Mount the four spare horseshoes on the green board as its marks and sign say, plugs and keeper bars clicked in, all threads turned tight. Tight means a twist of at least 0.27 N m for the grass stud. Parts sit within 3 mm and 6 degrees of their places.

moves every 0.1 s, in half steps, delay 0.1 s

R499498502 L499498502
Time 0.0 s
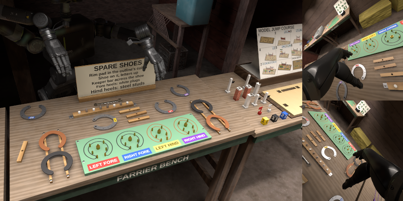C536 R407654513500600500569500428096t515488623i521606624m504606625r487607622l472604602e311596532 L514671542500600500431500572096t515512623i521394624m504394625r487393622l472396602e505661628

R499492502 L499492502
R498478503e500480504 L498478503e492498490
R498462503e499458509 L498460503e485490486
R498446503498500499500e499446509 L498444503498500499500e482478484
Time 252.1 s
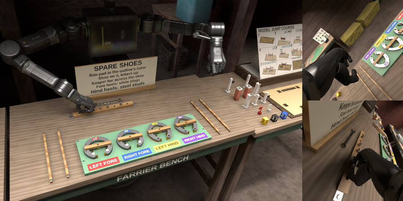C536 R428729521500600500591500541002t518534606i518558608m506544572r490541563l479539558e341647529 L587657525500600499492501600014t518474606i517432608m506457574r490460566l479461560e585636622

R500492502m500500497r500500497l501500498
R498482501m500500497l500500498
R498466500m500500497r500500497l500500498
R500450500500502500500m500500497l500500498
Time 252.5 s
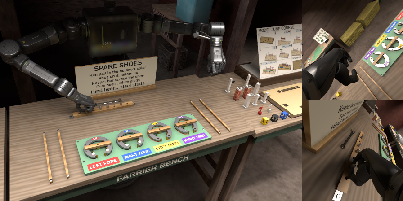C536 R428727521500600500591500541002t518534606i518558608m506544568r490540560l479539555e340647530 L587657525500600499492501600014t518474606i517432608m506457574r490460566l479461560e585636622

R509434496500506500500
R523422489500512500500m500500497r499501498l500501498
R551424475500522500500
R583436460500532500500
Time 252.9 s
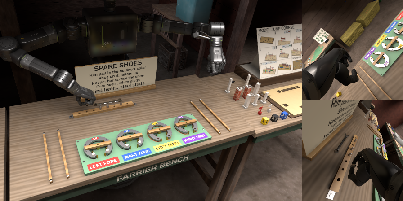C536 R431713520500600500593500536002t518534606i518558608m507544564r490541558l479540553e338643531 L587657525500600499492501600014t518474606i517432608m506457574r490460566l479461560e585636622

R609454447500538500500m500501499r500501499l500501499e567512433
R618474441500542500500
R623486440500544500500
R623494440500544498500r500501499l500501499
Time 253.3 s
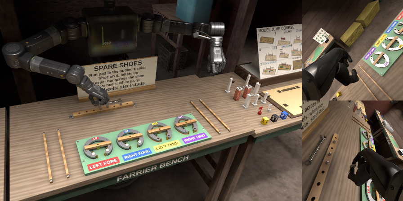C536 R452705509499600500599501510002t518534606i518558608m506545563r490542557l478541552e350645519 L587657525500600499492501600014t518474606i517432608m506457574r490460566l479461560e585636622

R623496438499544498500
R623500440498542500500
R625498441498534500500
R625498439498524500500e625510467
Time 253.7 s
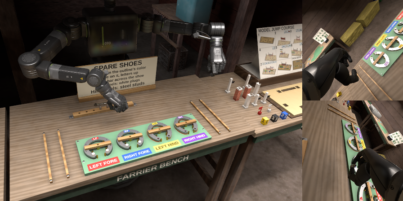C536 R477705497499600500598501481002t518534606i518558608m506545563r490542556l478542551e372650508 L588657525500600499492501600014t518474606i517432608m506457574r490460566l479461560e585636622

R626500437499514498500e629504477
R626502437
R621508438498502500500
R621516438
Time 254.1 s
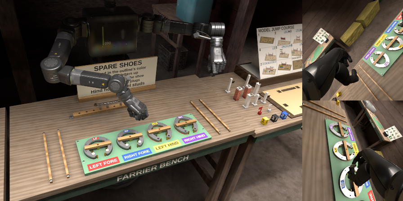C536 R503705484500600501596500473002t518534606i518558608m506545563r490542556l478542551e398652503 L588657525500600499492501600014t518474606i517432608m506457574r490460566l479461560e585636622

R609532445
R586548456
R556556472
R526556484
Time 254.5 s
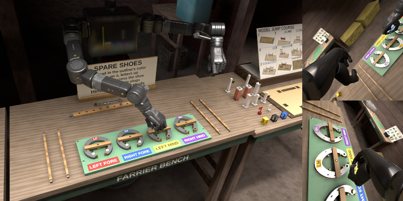C536 R524712474499600501596501473002t518534606i518558608m506545563r490542556l478542551e426654507 L588657525499600499492501600014t518474606i517432608m506457574r490460566l479461560e585636622

R508542492
R499522498
hold
hold
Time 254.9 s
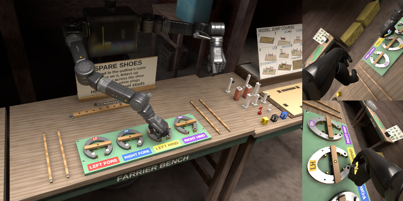C536 R526719472500600500596500473002t518534606i518558608m506545563r490542556l478542551e433658511 L588657525500600499492501600014t518474606i517432608m506457574r490460566l479461560e585636622

hold
hold
hold
R496498501
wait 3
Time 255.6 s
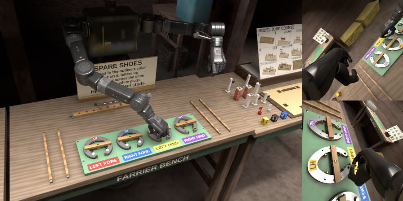C536 R526719472500600500596500473002t518534606i518558608m506545563r490542556l478542551e433658511 L588657525499600499492501600014t518474606i517432608m506457574r490460566l479461560e585636622

R498508501
R498518501
R498522501
R498516501
R498510501
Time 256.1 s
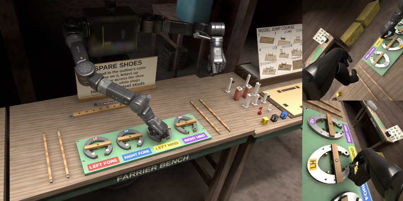C536 R526722472500600500596500473002t518534606i518558608m506545563r490542556l478542551e434660512 L588657525499600499492501600014t518474606i517432608m506457574r490460566l479461560e585636622

R498504501500502500500
R496504501502514500500
R496502501502528500500e491492494
R496502501500536500500
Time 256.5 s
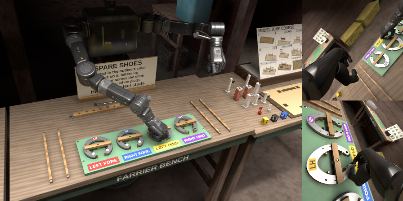C536 R526723472500600500595500470002t517534606i518558608m506545563r490542556l478542551e434660513 L588657525500600499492501600014t518474606i517432608m506457574r490460566l479461560e585636622

R496500501500538500500
R495500503500538500500
R495498503500538500500
R495494503500538500500
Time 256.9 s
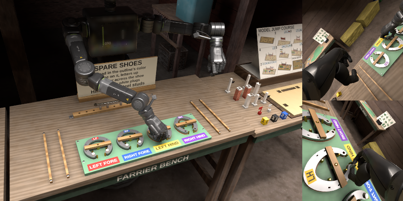C536 R526723472501600500585500447002t517534606i518558608m506545563r490542556l478542551e432659511 L588657525499600499492501600014t518474606i517432608m506457574r490460566l479461560e585636622

R496490501500536500500
R498488501500524500500
hold
hold
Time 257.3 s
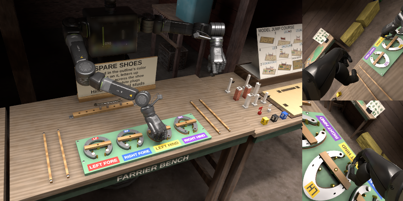C536 R526723472500600500570500429002t517534606i518558608m506545563r490542556l478542551e433658511 L588657525499600499492501600014t518474606i517432608m506457574r490460566l479461560e585636622

hold
Rt500503499i501496498 L478504505t500499500i500501500
R498490501t500500499i500500501 L459512507t500495499i501505498m500500499r500500499l500500499
R498474501t500499500i500501500e501482494 L434522511t500498500i500502500m500500501r499500500l500501500
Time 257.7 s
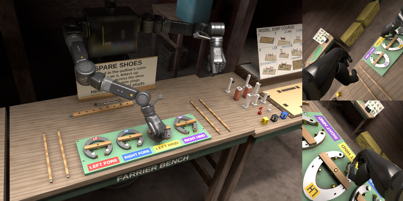C536 R526723472500600500570500428003t517534606i518558608m506545563r490542556l478542551e433658511 L587657525499600499492501600014t518474606i517432608m506457574r490460566l479461560e585636623

R496454501t500498499i500502499 L415530513t500497499i500503499m500499500l500500499
R490430500t500497500i500503499 L392540516t501492497i501508497m500500497r500500498l500499498
R482410498t500496500i499506500m500499505r500498503l500500502 L375546518t500501500i500501500m500500501r501500500l501500500e498508500
R461390493t500498500i499505500m500500506r500498506l501498505 L368548519t500496499i501505499m500500499r500500499l500500499e499510494
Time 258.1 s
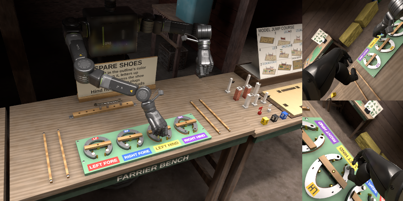C536 R526715472501600500570500429006t517531606i518560608m506545563r490542556l478542551e432654509 L571663528500600499492501600006t518468605i518438606m506456573r490460565l478461558e585638625

R439382488m500500506r500499505l501497505 L366548520t499504502i499496502m500500502r500500501l500500501
R411390483m500500506r500500503l501498505 L366550520502502500500r500500501l500500501
R394404479m500499505r500500502l500500503e402450473 L366548518502508500500
R378424476r500500502l500500502 L368550519500522500500
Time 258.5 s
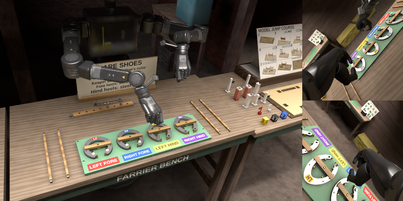C536 R515693470501600500570499428010t517529606i517565608m507544570r490541561l479539556e419644503 L545674531500600499493501600007t517469606i518437607m506457574r490460565l479461559e585641621

R371438474r500500502l500500502 L372548520500538500500
R366448475m500500501r500500502 L376548520500550500500
R362450474r500500502e381478509 L377546519500558500500
R362452474r500500502e383474518 L380546519500564500500
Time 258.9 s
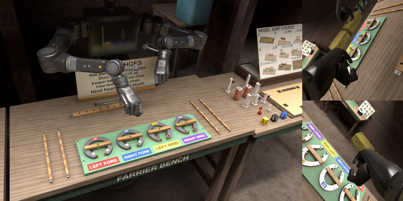C536 R490679465501600500570499428010t517529606i517565608m507543574r490541564l478539559e396637500 L519684535500600500516500599009t517471606i518436608m506457574r490460566l479461559e582648611

R365450473 L383544518500564502500
R365452473 L387548517500564502500
R367450473 L390552515500564500500e462534434
R364450475 L394566516500564500500e458534435
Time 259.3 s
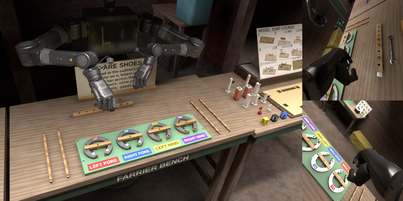C536 R463670459501600500570499428010t517529606i517565608m507543574r490540566l478539559e373633505 L496693538500600500556500583009t517471606i518436608m506457574r490460566l479461559e576656599

R368452475 L402576516500560500500
R376456477 L425582515500550502500
R390460480 L448580511500538502500
R415470484 L474568506498524501500
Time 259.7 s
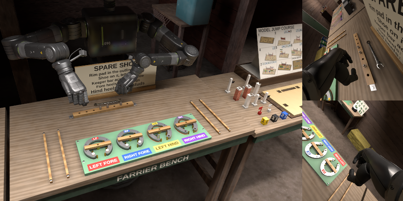C536 R437661454501600500570499428010t517529606i517565608m507543574r490540566l478539559e356631514 L476708541500600500585500553009t517471606i518436608m506457574r490460566l479461559e567664587

R441480490 L489552504498516500500
R468488495 L498530501
hold
hold
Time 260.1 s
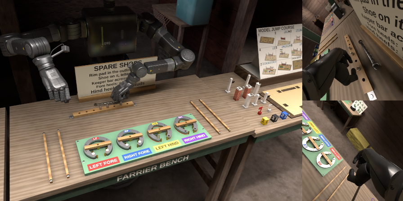C536 R423657451501600500570500428010t517529606i517565608m507543574r490540566l478539559e350630518 L472720541500600499591500541009t517471606i518436608m506457574r490460566l479461559e564668586

hold
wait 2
L503498503
R505496505 L505498503
hold
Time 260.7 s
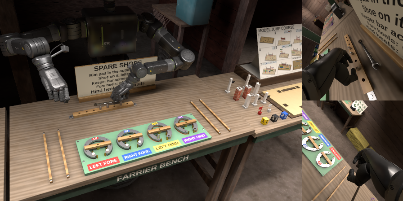C536 R423657451501600500570500428010t517529606i517565608m507543574r490540566l478539559e350630518 L472720541500600499591500542009t517471606i518436608m506457574r490460566l479461559e564669586

hold
R501498502
hold
hold
L501506504
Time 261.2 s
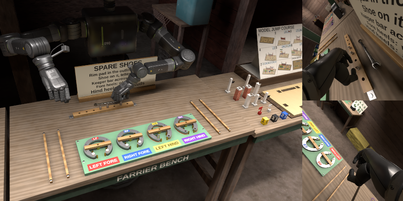C536 R423657451501600500570500428010t517529606i517565608m507543574r490540566l478539559e350630518 L473720541500600499591500542009t517471606i518436608m506457574r490460566l479461559e564668587

L503514507
L503522507502502500500
L503522507
L501524504
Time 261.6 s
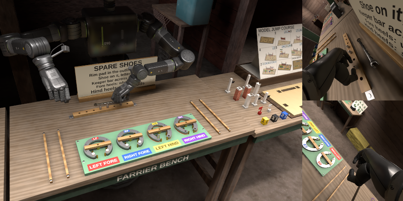C536 R423657451501600500570500428010t517529606i517565608m507543574r490540566l478539559e350630518 L473723542500600500591500541009t517471606i518436608m506457574r490460566l479461559e564670587

L501526504
L501522502
L501512502
L501504502
